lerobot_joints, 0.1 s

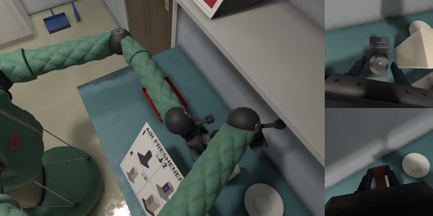R joints 117 37 -114 81 -94 61 49, 1023 -264 1019, 56 -3 -83, -5 -100 0, 37. L joints 88 12 -81 91 -123 82 63, 865 -195 913, 55 -15 -82, -28 -96 -1, 70. Torso joints 480. Camera 625 -468 1761, 11 47 -87, 97 -24 0
{"right_j1.pos": 116.7, "right_j2.pos": 37.1, "right_j3.pos": -114.1, "right_j4.pos": 81.0, "right_j5.pos": -93.7, "right_j6.pos": 61.5, "right_j7.pos": 49.0, "right_grip.pos": 34, "left_j1.pos": 88.4, "left_j2.pos": 11.8, "left_j3.pos": -81.2, "left_j4.pos": 91.0, "left_j5.pos": -122.9, "left_j6.pos": 82.2, "left_j7.pos": 62.6, "left_grip.pos": 64, "t1.pos": 480.3}

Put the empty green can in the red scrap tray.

{"right_j1.pos": 116.8, "right_j2.pos": 37.0, "right_j3.pos": -114.0, "right_j4.pos": 80.8, "right_j5.pos": -93.5, "right_j6.pos": 61.7, "right_j7.pos": 48.8, "right_grip.pos": 0, "left_j1.pos": 88.7, "left_j2.pos": 11.7, "left_j3.pos": -82.3, "left_j4.pos": 90.1, "left_j5.pos": -122.8, "left_j6.pos": 80.9, "left_j7.pos": 62.6, "left_grip.pos": 64, "t1.pos": 476.7}
